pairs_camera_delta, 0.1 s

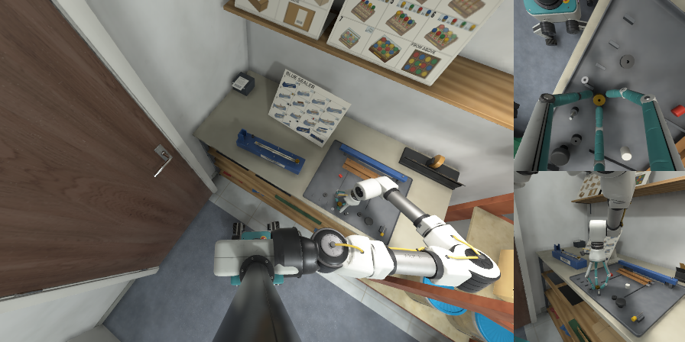R 462 183 1090, 1 36 93, 53 -79 31, 32, tips 0 -22 199, 19 11 199, -19 11 199. Base. Camera 1104, -1 -36 -93

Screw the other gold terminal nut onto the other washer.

position x=+0 y=+0 z=+0 rotation rx=+0.1 ry=+0.0 rz=+0.1 grip=-3 thumb thumb_x=+0 thumb_y=+2 thumb_z=+0 index index_x=-2 index_y=-1 index_z=+0 middle middle_x=+2 middle_y=-1 middle_z=+0 | base forward=+0 left=+0 turn_left=+0.0
